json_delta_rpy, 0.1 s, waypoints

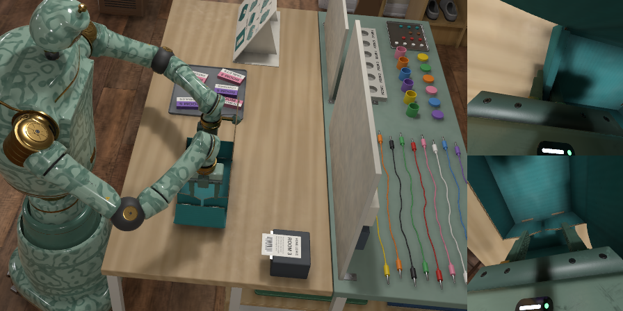R 523 -102 86, 1 0 -100, 100 0 1, 63. L 519 139 36, 1 -1 -100, -1 -100 1, 9. Base. Camera 611 -1272 1476, 0 70 -72, 100 7 6

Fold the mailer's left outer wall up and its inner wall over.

{"right": {"position": {"x": -0.5, "y": -0.7, "z": -7.9}, "rotation": {"roll": -0.5, "pitch": 0.5, "yaw": -0.1}}, "left": {"position": {"x": 1.4, "y": 0.8, "z": -0.5}, "rotation": {"roll": 0.2, "pitch": 0.2, "yaw": -0.1}, "grip": 0.04}, "base": {"forward": 0.3, "left": 0.2, "turn_left": 0.0}}
